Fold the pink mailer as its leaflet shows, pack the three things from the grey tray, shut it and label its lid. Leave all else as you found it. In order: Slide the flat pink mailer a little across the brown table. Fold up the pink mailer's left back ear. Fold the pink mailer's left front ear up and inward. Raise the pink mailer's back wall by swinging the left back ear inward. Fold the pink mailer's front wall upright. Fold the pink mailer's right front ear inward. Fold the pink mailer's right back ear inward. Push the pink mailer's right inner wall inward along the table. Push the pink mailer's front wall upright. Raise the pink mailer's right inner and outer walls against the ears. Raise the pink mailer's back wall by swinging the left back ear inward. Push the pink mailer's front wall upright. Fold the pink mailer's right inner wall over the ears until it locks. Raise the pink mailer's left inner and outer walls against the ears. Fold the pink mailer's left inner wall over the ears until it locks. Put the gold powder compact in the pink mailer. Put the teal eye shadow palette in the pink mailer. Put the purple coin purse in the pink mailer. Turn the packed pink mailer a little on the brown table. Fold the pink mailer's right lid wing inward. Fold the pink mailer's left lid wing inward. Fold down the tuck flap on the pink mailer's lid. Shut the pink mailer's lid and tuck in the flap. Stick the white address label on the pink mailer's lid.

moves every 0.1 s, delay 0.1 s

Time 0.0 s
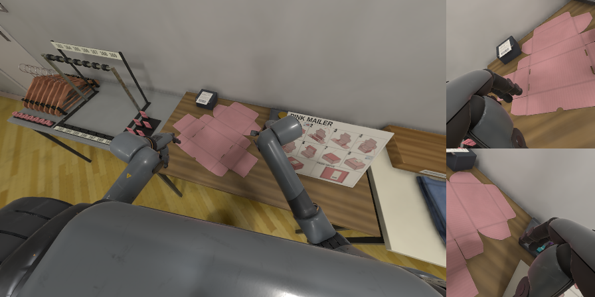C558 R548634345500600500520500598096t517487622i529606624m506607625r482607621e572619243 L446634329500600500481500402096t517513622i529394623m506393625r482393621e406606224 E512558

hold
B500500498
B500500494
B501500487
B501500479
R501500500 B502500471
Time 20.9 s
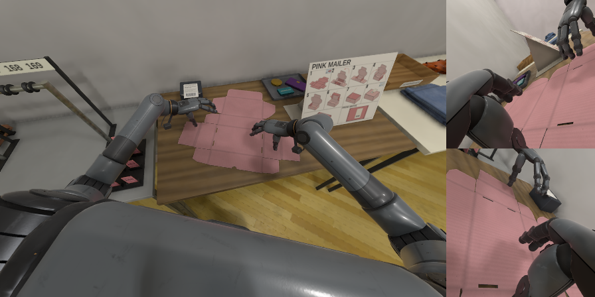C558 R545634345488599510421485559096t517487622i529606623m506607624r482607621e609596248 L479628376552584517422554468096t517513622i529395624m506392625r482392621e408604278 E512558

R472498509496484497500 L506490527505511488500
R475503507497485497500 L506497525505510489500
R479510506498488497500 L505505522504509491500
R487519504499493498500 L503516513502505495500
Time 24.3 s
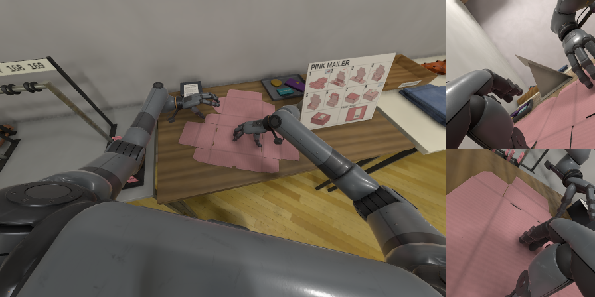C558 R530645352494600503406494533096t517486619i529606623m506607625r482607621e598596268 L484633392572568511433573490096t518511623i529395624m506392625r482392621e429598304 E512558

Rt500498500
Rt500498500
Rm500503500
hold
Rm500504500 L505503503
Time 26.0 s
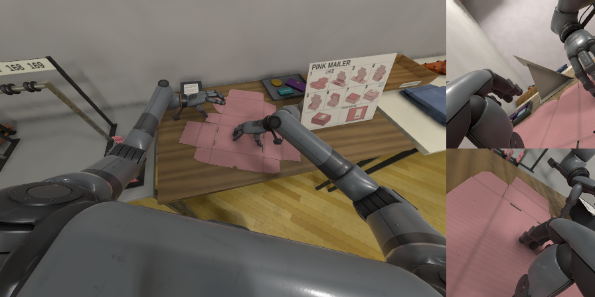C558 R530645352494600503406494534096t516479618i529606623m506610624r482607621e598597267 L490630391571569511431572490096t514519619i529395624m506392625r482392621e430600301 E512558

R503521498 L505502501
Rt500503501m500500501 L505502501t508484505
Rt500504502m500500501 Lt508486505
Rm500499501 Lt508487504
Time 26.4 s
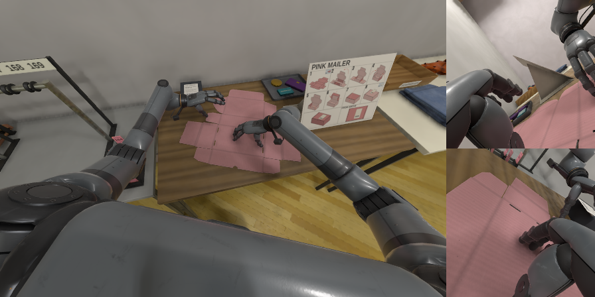C558 R530645352493600503406493534096t517479617i529606623m506609625r482607621e598597267 L490630391571569512431572491096t515516620i529395624m506392625r482392621e429600301 E512558

Rt500505502
L506500501
Rt500507502 L511492500t509488504
Rt500507503m500497501 L516484499
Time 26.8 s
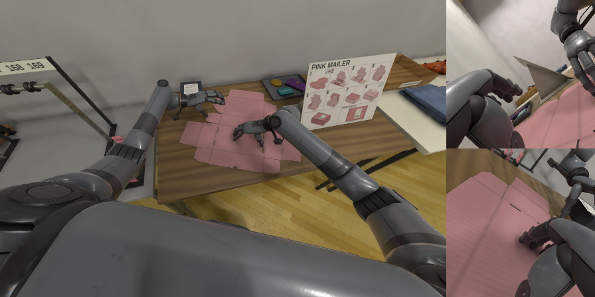C558 R530645352494600503406494533096t517477617i529606623m506610624r482607621e598597268 L490629391571569512431572491096t515516621i529395624m506392625r482392621e429600301 E512558

Rt499508503 L520481499t509488504
Rm500496501 L523484498
Rt499509504 L526490497t510486504
Rm500495502 L523495498498499497500
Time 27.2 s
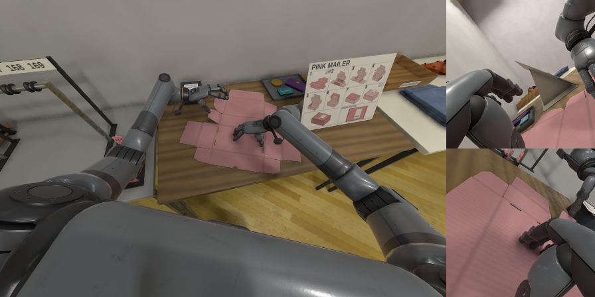C558 R530645352495600503406494534096t516478617i529606623m506610624r482607621e598597268 L495620390571570512431572491096t515518620i529395624m506392625r482392621e428600300 E512558

Rt499509504m500494503 L503498501
Rt500511504m500494503 L482503505t508492502
R503521498t500512504 L469512509t503500500
Rt500513505m500493502 L467523508t495506499
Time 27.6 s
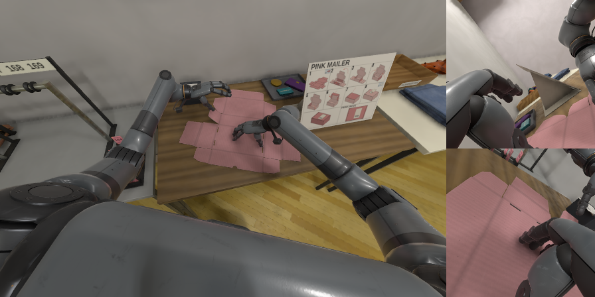C558 R529645352494600503406494534096t516478618i529606623m506610624r482607621e598597268 L495617390571569511431572490095t524505624i529395624m506392625r482392621e427601300 E512558

R502522498t500514505m500491502 L476534505t493508499
Rt500516505 L489537503
Rt501518506m500491503 L509523501t497503499e505500501
Rt501520506m500490502 L523505499
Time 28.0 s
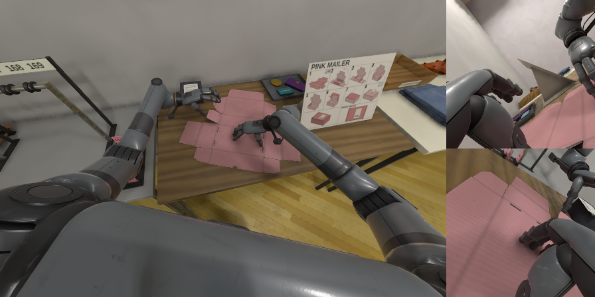C558 R529645352494600503406494534096t516478618i529606623m506610624r482607621e598597268 L485628391573568511433574490096t518512622i529395624m506392625r482392621e428600301 E512558

Rt501521507m500490503 L526490499
Rt501522507m500489503 L523483499
Rt501524507m500488503 L525483499
Rt501525507 L528489499
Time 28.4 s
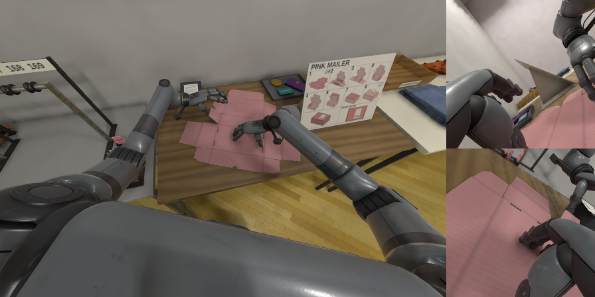C558 R530645352495600503406494534096t516479619i529606623m506610624r482607621e598597268 L494625389572568511433573490096t517514622i529395624m506392625r482392621e428601299 E512558

Rm500487502 L530496499
Rt502526507m500486502 L531503498t499498501
Rt502527507 L529512499
Rt502528507m500485503 L527519499
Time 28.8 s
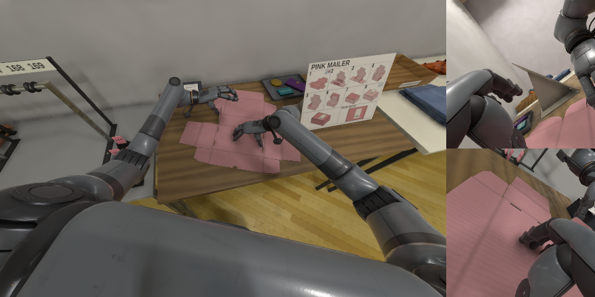C558 R530645352495600502406494534096t516480619i529606623m506610624r482607621e598597268 L506622387572568511433573490096t517514622i529395624m506392625r482392621e432603299 E512558

Rt502529507m500484503 L522526500
Rt502530507m500483503 L513523501
Rt502531508m500482503 L494500504t500499500
Rt502532508 L477475507
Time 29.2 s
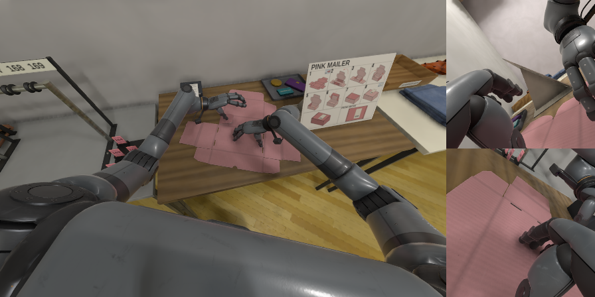C558 R530645352495600502406495534096t516480619i529606623m506611624r482607621e598596268 L515630386572568511433573490096t516513622i529395624m506392625r482392621e438605299 E512558

R501521498t502533508m500481503 L473461507t501500500e475493501
Rt502533507m500480503 L476462502t501501500
Rm500479503 L476480485
L475501468t500501500
